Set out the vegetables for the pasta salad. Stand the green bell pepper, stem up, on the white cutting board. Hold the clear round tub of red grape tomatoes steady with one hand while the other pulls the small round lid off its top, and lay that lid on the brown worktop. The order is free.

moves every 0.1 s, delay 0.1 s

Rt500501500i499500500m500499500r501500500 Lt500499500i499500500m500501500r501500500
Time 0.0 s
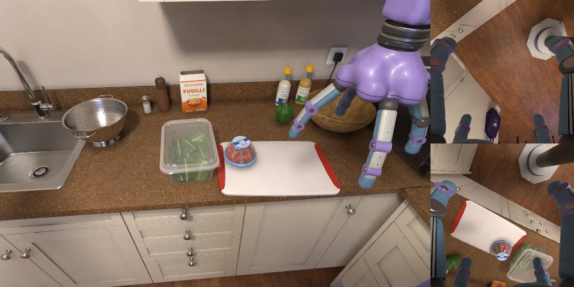C540 R569573341500600500402500521196t500390679i609500679m500609679r391500679 L370585298500600500595500532195t500610679i610500679m500390679r390500679

R494505507500497504500t500512500i488500500m500488500r512500500 L499498504501496491500t500488500i488500500m500512500r512500500
R484513519500491511500 L498494510504490478500i488500500m500512500r512500500
R476518527499488515500t500510499i489500499m500489499r511500499 L496492513506486468500t500490500i489500500m500511500r511500500
R473518527500488517500t500506499i490500499m500490499r510500499 L495491512506486465500t500494500i489500500m500511500r511500500
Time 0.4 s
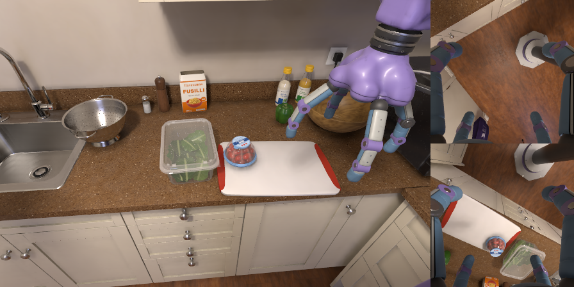C540 R561579348484599498402485509172t500404679i595500679m500595679r405500679 L371582302532594508583467544173t500597679i596500679m500404679r404500679

R472517526502490518500t500505500i489500500m500489500r511500500 L494491509506487465500t500495500i489500500m500511500r511500500
R472518527503491519500t500506500i488500500m500488500r512500500 L494491508506488465500t500495500i489500500m500511500r511500500
R472516525503493518500t500507500i494500500m500494500r506500500 L494492506506490466500t500493500i489500500m500511500r511500500
R473512522504495518500t500508500i495500500m500495500r505500500 L493494503506492469500t500492500i489500500m500511500r511500500
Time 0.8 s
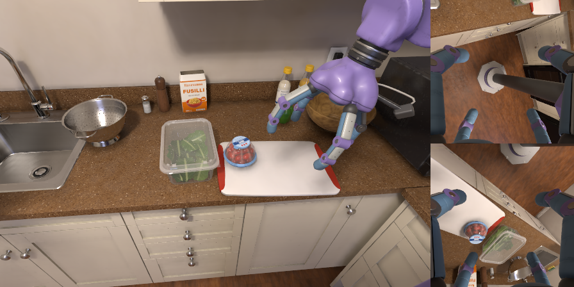C540 R550585358462593497407462497154t500411679i584500679m500584679r416500679 L370578305567570523554433551154t500590679i584500679m500416679r416500679

R476510521504496517500t500503500i498500500m500499500r502500500 L494496502505493471500t500492500i489500500m500511500r511500500
R480509519504497515500t500509501i479500499m500479499r521500499 L496496501504495474500t500491500i489500500m500511500r511500500
R482507516504499512500t500503500i499500500m500499500r501500500 L495498501504496477500t500491500i488500500m500512500r512500500
R483506515504500512500t500502500 L497498502504497479500t500491500i488500500m500512500r512500500
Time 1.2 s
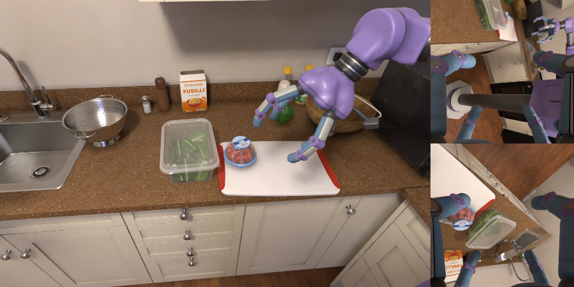C540 R541589365443582499418444490134t500419679i572500679m500572679r428500679 L368575306586539533520415549129t500579679i570500679m500430679r430500679

R484505515504500512500 L497498500504498479500t500491500i488500500m500512500r512500500
R485504514504501511500 L495499499503499480500t500491500i488500500m500512500r512500500
R486504514504502511500 L496499499503499480500t500489500i488500500m500512500r512500500
R487504514503502511500 L498499500503500480500t500488500i494500500m500506500r506500500
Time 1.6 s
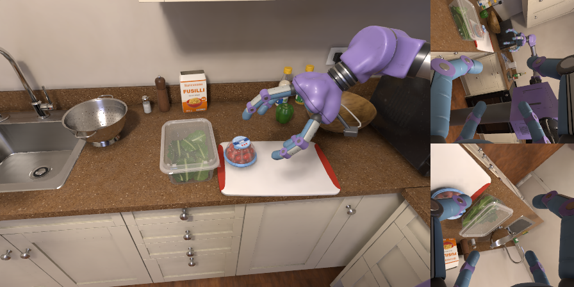C540 R534591371431572504428431488144t500418679i581500679m500581679r419500679 L367574306593510536492411544103t500567679i556500679m500444679r444500679

R486503516504503512500 L498499501503501477500t500488500i494500500m500506500r506500500
R485502518505504513500 L497499501504502474500t500487500
R485502519505506514500 L498499501505503472500t500490497i483500495m500517495r517500495
R487501520505507514500 L500499501506505471500t500495500i499500500m500501500r501500500
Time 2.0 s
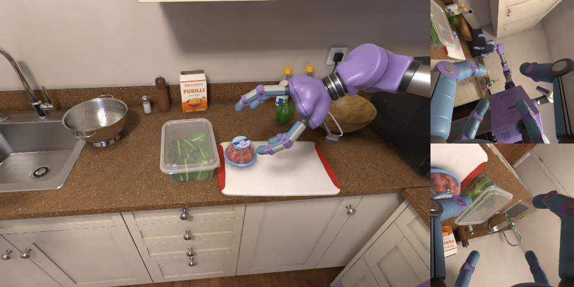C540 R527591379418555514443419487144t500418679i581500679m500581679r419500679 L365571306590469532458418540073t500550678i543500677m500457677r457500677

R486500520505508515500 L500499502506507470500
R488500522504510515500 L500498502506510470500i507500502m500493502r493500502
R491499522504512515500 L501497502507512470500
R492498522504513514500 L502497503509515470500
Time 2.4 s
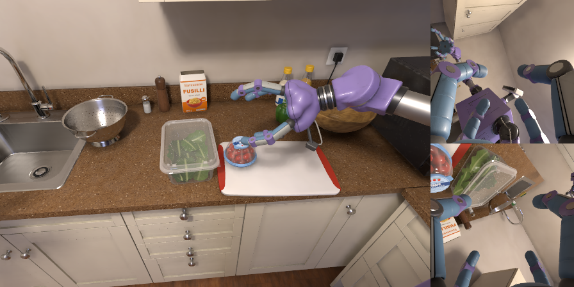C540 R523590389411536529460409489144t500418679i581500679m500581679r419500679 L365569307571431515432439541079t500550679i549500679m500451679r451500679

R494497521503515514500 L502497504510517470500
R497497519502515513500 L502496504510518472500
R500498516501515511500 L501496503511518476500
R501498514500515510500 L500496503511518479500
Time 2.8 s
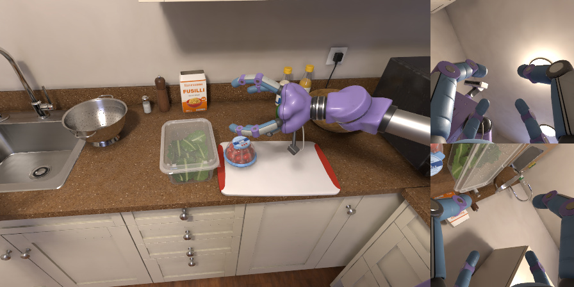C540 R521589396413521545473404493144t500418679i581500679m500581679r419500679 L364567307544411491425458551080t500550679i549500679m500451679r451500679

R503498514499516510500 L500496505513521479500
R504498512497517510500 L499497505516524478500
R504499509495518509500 L498498507518525479500
R504499506493519509500 L497500508520525480500
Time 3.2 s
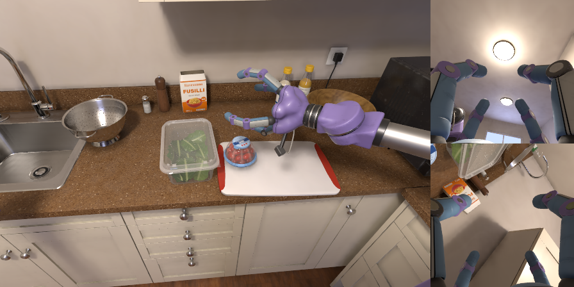C540 R523588402424512564486401502144t500418679i581500679m500581679r419500679 L362566308508408461434466567080t500550679i549500679m500451679r451500679

R503498503492518508500 L496502509521525482500
R503499501490517507500 L495505510523525483500
R501499497487516505500 L494508512524525485500
R499499494485515504500 L493510515526524486500
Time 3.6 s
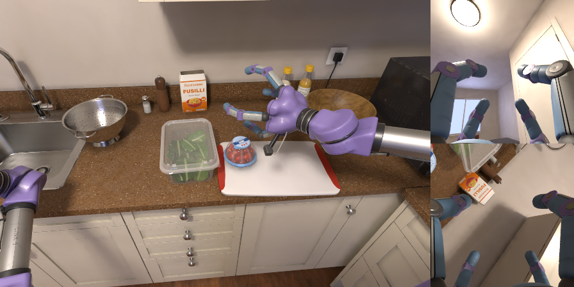C540 R526587402441517579499402521144t500418679i581500679m500581679r419500679 L358569312464432437453454576080t500550679i549500679m500451679r450500679

R497499492483514502500 L493513518526522487500
R498500490481512500500 L494515520526521487500
R501502493480509497500 L495517522526519488500
R504504498482505495500 L496518524526517488500
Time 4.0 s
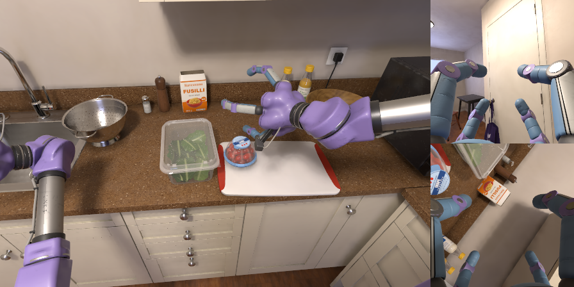C540 R526588400453536581503409542144t500418679i581500679m500581679r419500679 L355576320438462431464436568080t500550679i549500679m500451679r450500679

R505507504483501492500 L496522528527516488500
R506511507482498490500 L498525532529516487500
R507515511482495489500 L500529537531515485500
R507519513483493489500 L503531542532513483500
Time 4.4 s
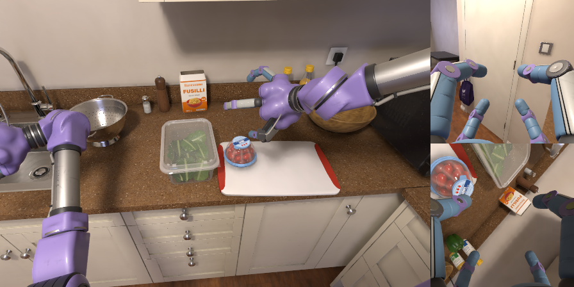C540 R529595402458563566489425565144t500418679i581500679m500581679r419500679 L354590336419509442462417541080t500550679i549500679m500451679r450500679

R505521514484491489500 L506533545532511481500
R503525516483488488500 L509534547531510480500
R501530518482485487500 L512535547530508478500
R497535522479480486500 L515534546529505476500
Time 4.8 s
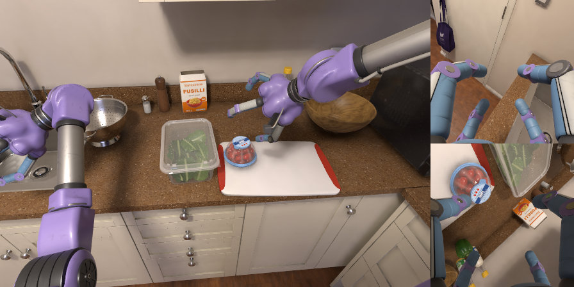C540 R533601404463574556479434572144t500418679i581500679m500581679r419500679 L358606356423554466440420510080t500550679i549500679m500451679r450500679

R490540523478475485500 L516533543526503474500
R483544524476470485500 L517531539524501473500
R476547525475466486500 L518528535521499472500
R470548525474464487500 L518522529518497471500
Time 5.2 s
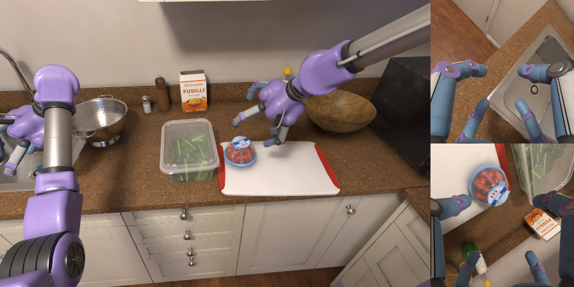C540 R536609406467582547465444575144t500418679i581500679m500581679r419500679 L366618372446583486418444489080t500550679i549500679m500450679r450500679

R466548525473463487500 L517519524516496470500
R466540524473468489500 L516513518513495470500
R467527523474476491500 L513508512511495470500
R470514521 L510504508509495474500
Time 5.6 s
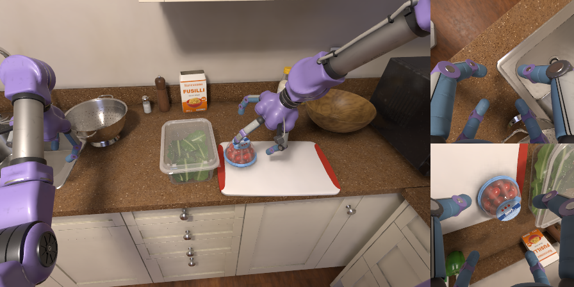C540 R534621407466587537442450564144t500418679i581500679m500581679r419500679 L376625381490599502404491474080t500550679i549500679m500450679r450500679

L504501502505497485500
hold
hold
L498501499
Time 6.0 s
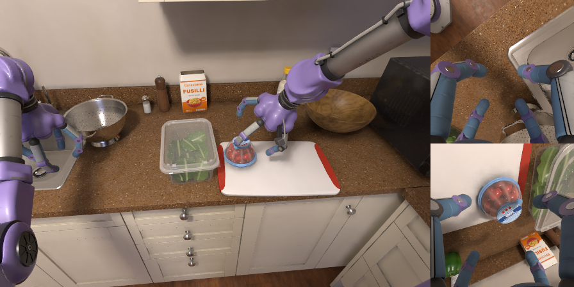C540 R534620407466586537443450565144t500418679i581500679m500581679r419500679 L377625382498600505404500473080t500550679i549500679m500450679r450500679

R500500500500500500500 L500500500
hold
hold
hold
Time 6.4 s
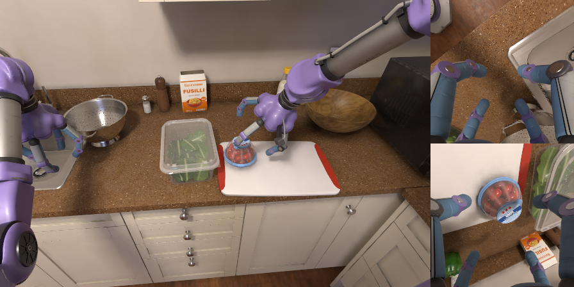C540 R534621407466586537442450565144t500418679i581500679m500581679r419500679 L377625382498600505404499473080t500550679i549500679m500450679r450500679

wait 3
R501499500
hold
R502498500499500501500
R503497500
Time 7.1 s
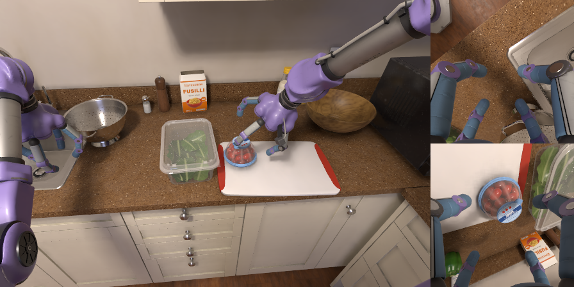C540 R535620407465586536443450565144t500418679i581500679m500581679r419500679 L377625382498600505404499473080t500550679i549500679m500450679r450500679

R504495500499500501500
R505495499499500501500
R506495499499500502500
R507494499499500502500
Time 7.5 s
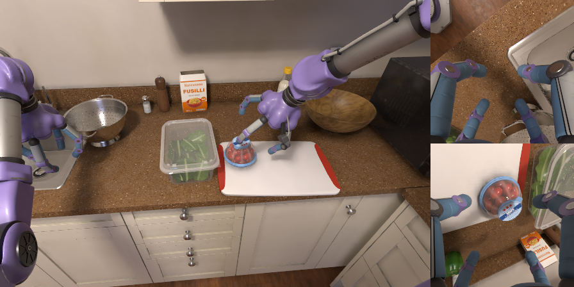C540 R536618406464586535444450565144t500418679i581500679m500581679r419500679 L377625382498600505404499473080t500550679i549500679m500450679r450500679

R508493499498501502500
R508493498
R509492498498500502500
R510492498498500502500
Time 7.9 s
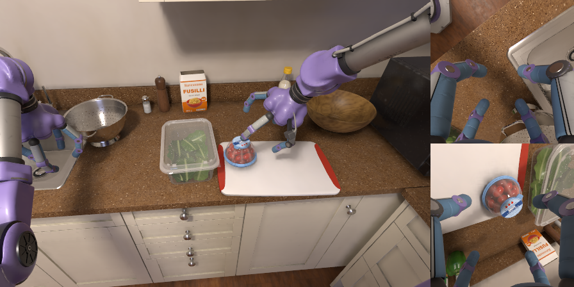C540 R540615406462586533446450567144t500418679i581500679m500581679r419500679 L377625382498600505404500473080t500550679i549500679m500450679r450500679

R512492498498500502500
R512492497498500502500
R512492497498500503500
R513492497497500503500
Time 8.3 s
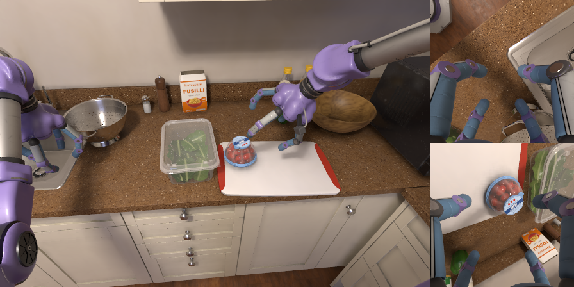C540 R545611404458585531448449569144t500418679i581500679m500581679r419500679 L377625382498600505404500473080t500550679i549500679m500450679r450500679

R514493496497500503500
R514493495497500502500
R514493495497500502500
R515494495498500502500
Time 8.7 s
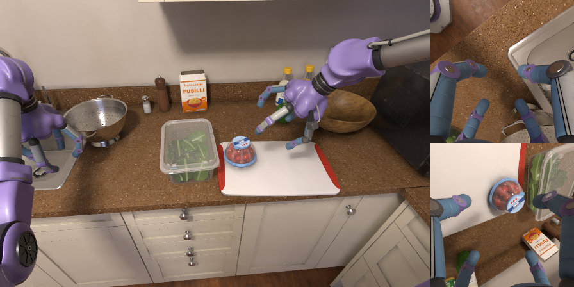C540 R551608402455585527450451571144t500418679i581500679m500581679r419500679 L377625382498600505404500473080t500550679i549500679m500450679r450500679

R515495494498500503500
R515496494497500503500
R515497494497499502500
R515499494497499502500
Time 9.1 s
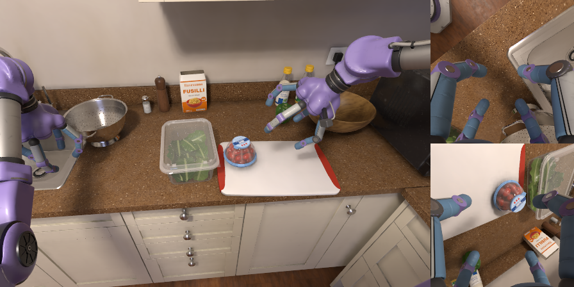C540 R557606400452584524451451572144t500418679i581500679m500581679r419500679 L377625382498600505404500473080t500550679i549500679m500450679r450500679

R515500494497499502500
R514501494497500501500
R513502494498500501500
R513503493498499501500
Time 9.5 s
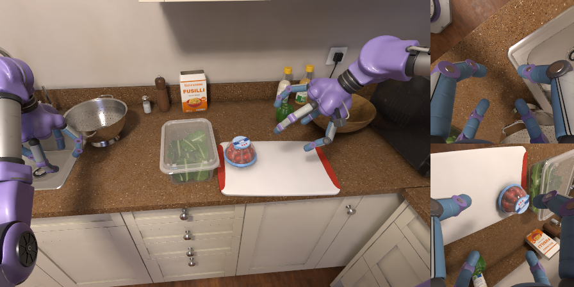C540 R563607397450584521452453574144t500418679i581500679m500581679r419500679 L377625382498600505404500473080t500550679i549500679m500450679r450500679

R512505494497499501500
R510506495497499501500
R509508495497499501500
R509509496
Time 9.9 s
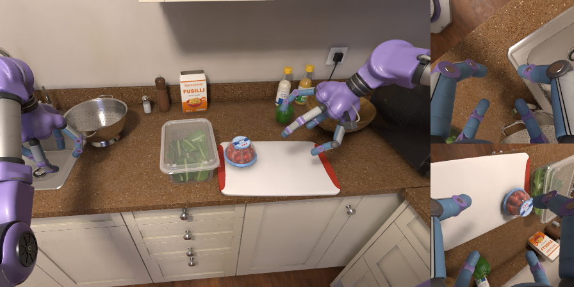C540 R567609395448583517451454575144t500418679i581500679m500581679r419500679 L377625382498600505404499473080t500550679i549500679m500450679r450500679

R507509496498499500500
R505510497498499500500
R504511497498499499500
R502512499498499499500
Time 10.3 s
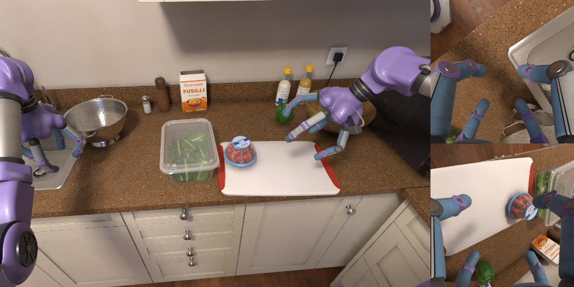C540 R570613394448584514450456575144t500418679i581500679m500581679r419500679 L377625382498600505404499473080t500550679i549500679m500450679r450500679

R500512500498499499500
R498511501498499499500
R496511502499499499500
R495512503499498499500
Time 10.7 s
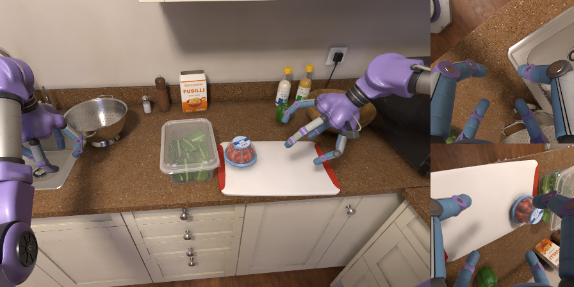C540 R569619394448585511449459575144t500418679i581500679m500581679r419500679 L377625382498600505404499473080t500550679i549500679m500450679r450500679

R493511504
R490510505499499498500
R490510505499499498500
R488509506500499498500
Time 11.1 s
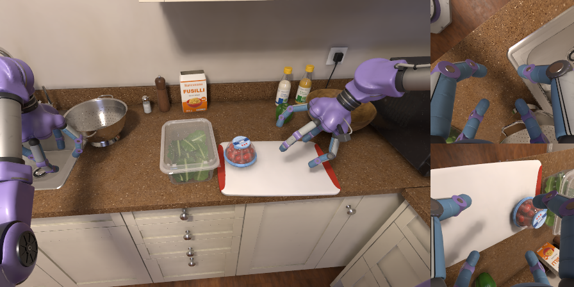C540 R565624396450586509446461575144t500418679i581500679m500581679r419500679 L377625382498600505404499473080t500550679i549500679m500450679r450500679

R487508506500499498500
R486507506500499497500
R484506507500499497500
R483505509499498498500
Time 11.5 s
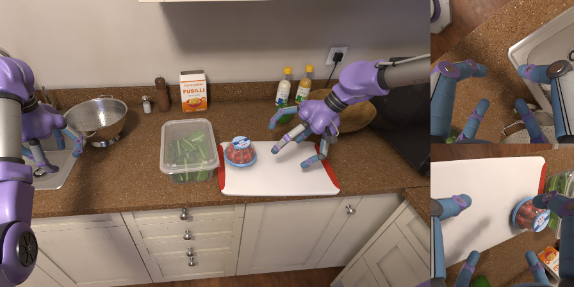C540 R560626398454588511445462574144t500418679i581500679m500581679r419500679 L377625382498600505404499473080t500550679i549500679m500450679r450500679

R483504510498497499500
R481503511497497499500
R478502512496496499500
R473502515496496499500
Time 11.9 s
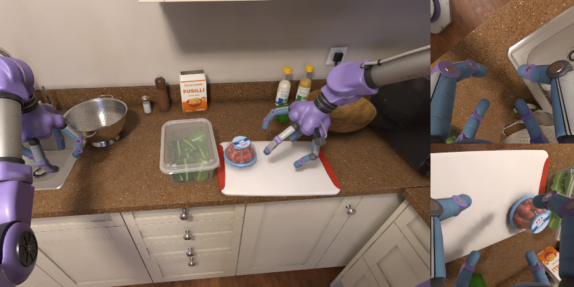C540 R556627399457589514444461573144t500418679i581500679m500581679r419500679 L377625382498600505404499473080t500550679i549500679m500450679r450500679

R466501517496496498500
R458500520496495497500
R450499523497495496500
R443497526497495494500
R436496529498494493500
R429493531499494492500
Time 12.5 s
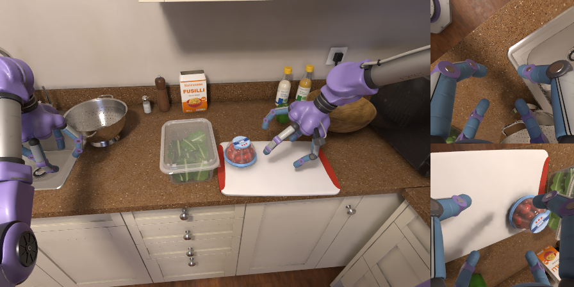C540 R556627400457589515444461573144t500418679i581500679m500581679r419500679 L377625382498600505404499473080t500550679i549500679m500450679r450500679

R428493530
R431492529497493495500
R425490531497493494500
R417487533498493493500
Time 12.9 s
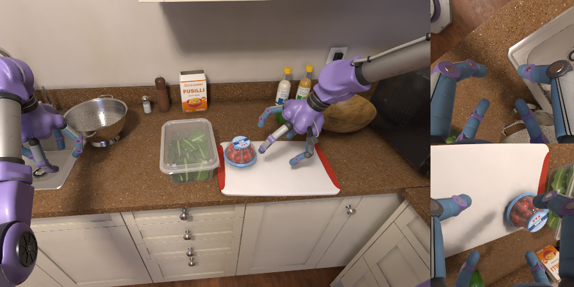C540 R553626401460590517443461572144t500418679i581500679m500581679r419500679 L377625382498600505404499473080t500550679i549500679m500450679r450500679

R413485534498493492500
R410483535499492492500
R405481537499492491500
R402480537500492490500
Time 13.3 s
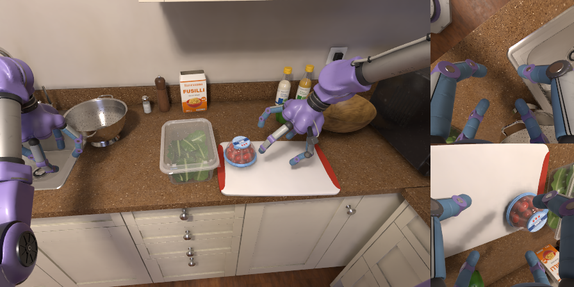C540 R553626401460590517443461572144t500418679i581500679m500581679r419500679 L377625382498600505404499473080t500550679i549500679m500450679r450500679

R400478538
R397477539
R396476539
R395476539501492489500
hold
R405480535497492490500
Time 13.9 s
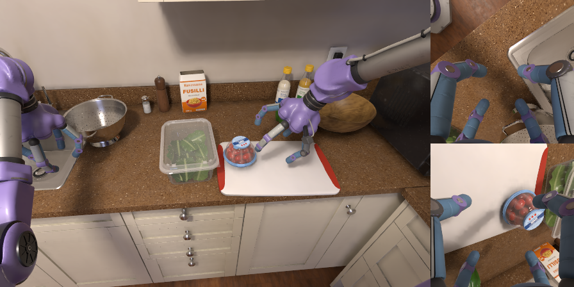C540 R548624403462590522442458570144t500418679i581500679m500581679r419500679 L377625382498600505404499473080t500550679i549500679m500450679r450500679

R417484532
hold
R414483532
hold
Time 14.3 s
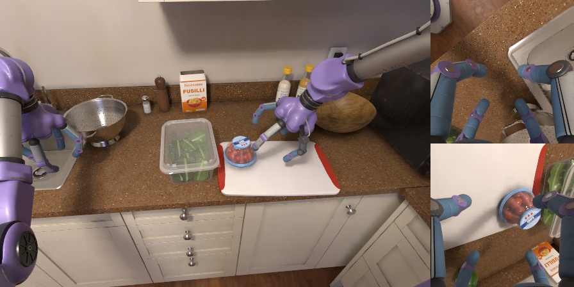C540 R548624403462590522443458570144t500418679i581500679m500581679r419500679 L377625382498600505404499473080t500550679i549500679m500450679r450500679

R425485529495493492500
R439488523496494493500
R455491517497496495500
R471494511498497497500
R487497505499499498500
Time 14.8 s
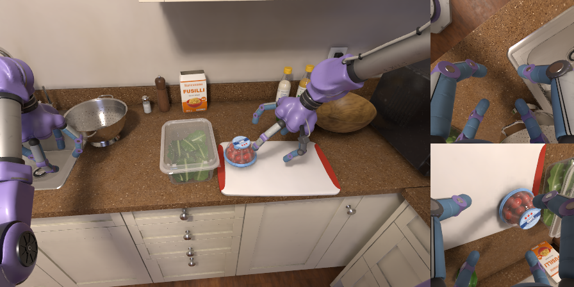C540 R547624403462590523443458570144t500418679i581500679m500581679r419500679 L377625382498600505404499473080t500550679i549500679m500450679r450500679

R506500498498500503500
R522496493497501511500
R523489492498502516500
R513487491498502517500
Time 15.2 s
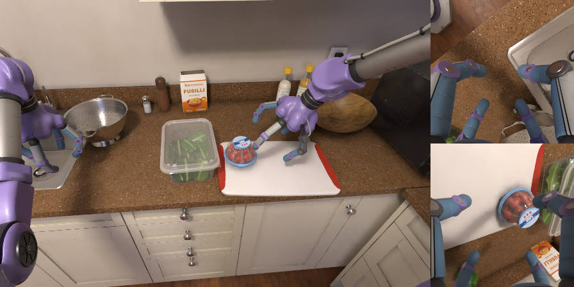C540 R550622402456587523447454571144t500418679i581500679m500581679r419500679 L377625382498600505404499473080t500550679i549500679m500450679r450500679

R508490490498501517500
R506494490499500517500 L501500500
R503496491499499516500
R501498493500499515500
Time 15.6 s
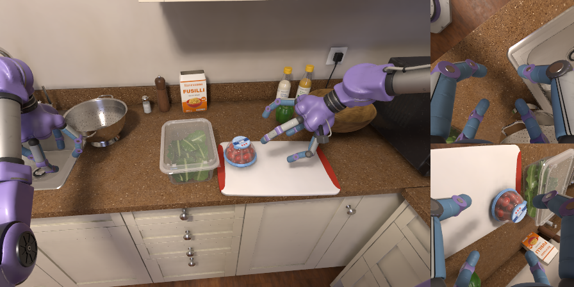C540 R553618398436574522460444573144t500418679i581500679m500581679r419500679 L377625382498600505404500473080t500550679i549500679m500450679r450500679

R500500495501498512500
R500501495502498510500
R500501497502498508500
R500501498501498507500
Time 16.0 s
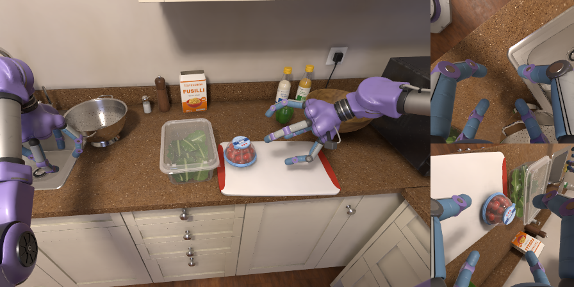C540 R552617396424562521468437571144t500418679i581500679m500581679r419500679 L377625382498600505404500473080t500550679i549500679m500450679r450500679

R500501498502498505500
R500502499502498505500
R501502500502498505500
R501502500502498505500
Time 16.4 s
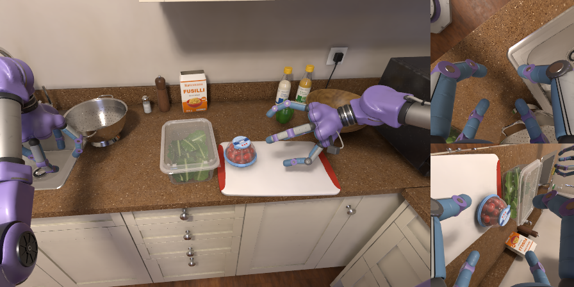C540 R552618395419555520471433568144t500418679i581500679m500581679r419500679 L377625382498600505404499473080t500550679i549500679m500450679r450500679

R500502499503498505500
R502501499503498505500
R502500500503498504500
R502501501504497503500
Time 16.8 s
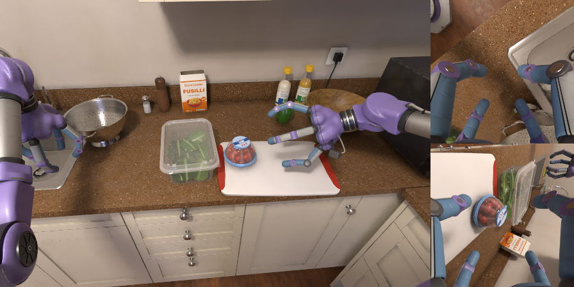C540 R553618395415548520474428565144t500418679i581500679m500581679r419500679 L377625382498600505404499473080t500550679i549500679m500450679r450500679

R502501501504497503500
R502499502504496504500
R502498502505495503500
R499498503505494501500
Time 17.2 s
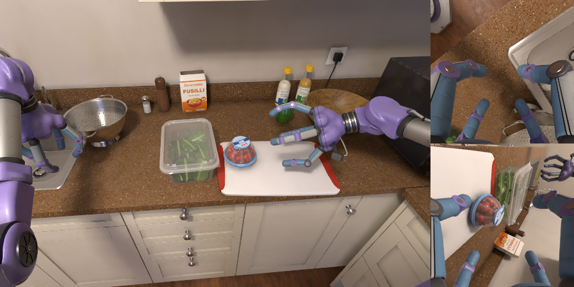C540 R553617396411542517474422558144t500418679i581500679m500581679r419500679 L377625382498600505404499473080t500550679i549500679m500450679r450500679

R496498504503492498500
R492498505501492495500
R488501506499493492500
R484503507497494488500
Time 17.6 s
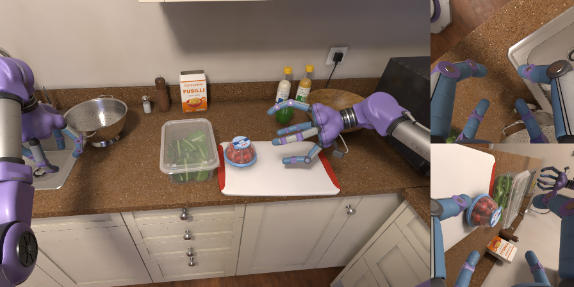C540 R551617397412546510465422553144t500418679i581500679m500581679r419500679 L377625382498600505404499473080t500550679i549500679m500450679r450500679

R481505510496497485500
R479506512496499484500
R479506513495502482500
R478505514496504481500
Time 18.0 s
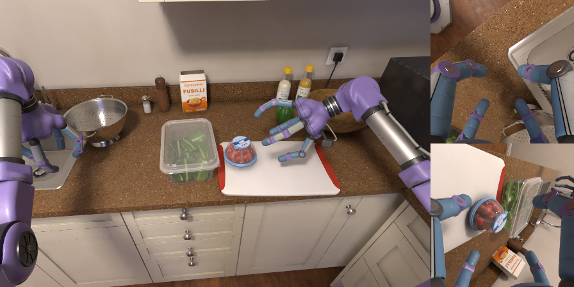C540 R544620401423563503448434555144t500418679i581500679m500581679r419500679 L377625382498600505404499473080t500550679i549500679m500450679r450500679

R477504514497505480500
R476503513498506480500
R476502513499508479500
R476501512501509479500
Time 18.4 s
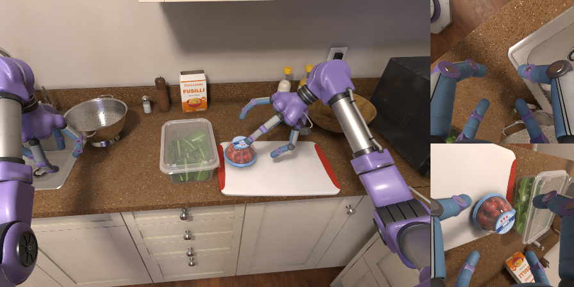C540 R535622407444582505437453562144t500418679i581500679m500581679r419500679 L377625382498600505404499473080t500550679i549500679m500450679r450500679

R476500510502509480500
R479499507502508484500
R488499503502504491500
R497500500501501496500
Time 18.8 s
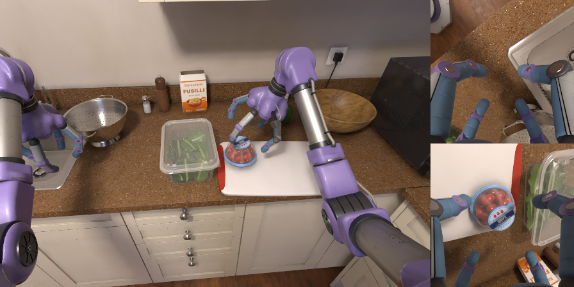C540 R527622411466593512435468569144t500418679i581500679m500581679r419500679 L377625382498600505404499473080t500550679i549500679m500450679r450500679

hold
hold
R495512501497500500500
R492524502494500499500
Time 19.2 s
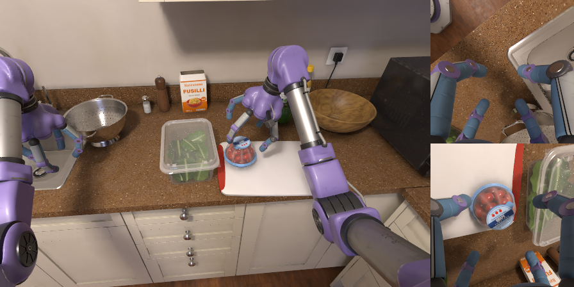C540 R526624411468594511434470569144t500418679i581500679m500581679r419500679 L377625382498600505404499473080t500550679i549500679m500450679r450500679

R491533502492500499500
R494536501493500498500 L500500500
R497536501495500498500
R498531501497500499500
